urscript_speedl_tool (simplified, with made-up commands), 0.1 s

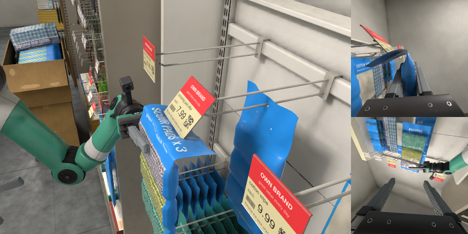R -302 431 365, 93 -36 4, -4 0 100, 80. L -26 309 389, 35 -27 -90, -93 0 -36, 24. Base. Camera 1752, 2 54 84, 100 -3 0

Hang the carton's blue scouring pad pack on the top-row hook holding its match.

right: speedl(in_tool([0.000, 0.000, 0.000, 0.00, 0.00, 0.00]), a=5)
right: rq_move(0)
left: speedl(in_tool([0.003, 0.022, 0.002, 0.00, 0.00, 0.00]), a=5)
left: rq_move(186)
set_base([0.000, 0.000, 0.00])
